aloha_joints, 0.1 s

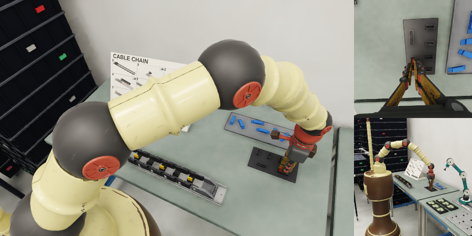R joints 40 41 30 66 0 43 50, 557 -443 42, 0 0 -100, 100 0 0, 4. Torso joints 313. Base. Camera 37 -313 824, 56 35 -75, 45 -89 -8
[0.702, 0.711, 0.524, 1.159, 0.007, 0.743, 0.867, 0.03, 0.313, 0.000, 0.000, 0.000]

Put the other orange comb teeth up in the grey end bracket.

[0.701, 0.687, 0.521, 1.172, 0.006, 0.757, 0.868, 0.00, 0.313, 0.000, 0.000, 0.000]
